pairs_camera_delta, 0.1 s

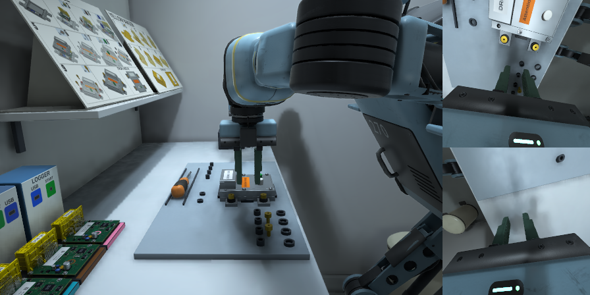R 84 -40 1089, 3 97 23, -100 1 6, 28. L 57 64 658, 3 97 23, 100 -2 -6, 26. Base. Camera 308, -4 -97 -23

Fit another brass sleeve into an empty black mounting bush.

R: position x=+0 y=+0 z=+0 | L: position x=+24 y=+14 z=-33 rotation rx=-0.1 ry=+0.0 rz=-0.1 | base forward=+0 left=+0 turn_left=+0.0
